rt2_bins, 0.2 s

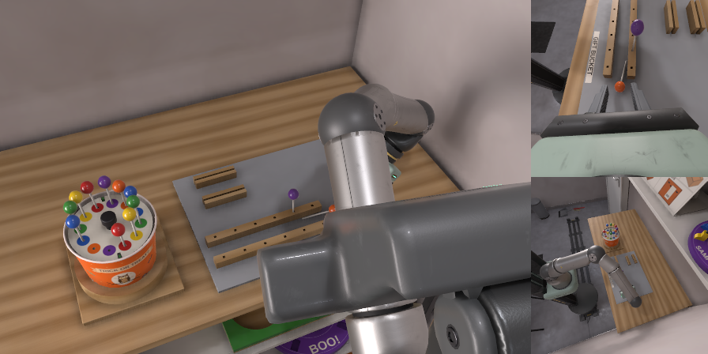R 502 -196 60, -8 69 -72, 99 13 2, 40. Camera -118 286 944, 61 -28 -74, -39 -92 3

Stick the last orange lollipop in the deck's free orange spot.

0 128 129 119 130 131 126 161
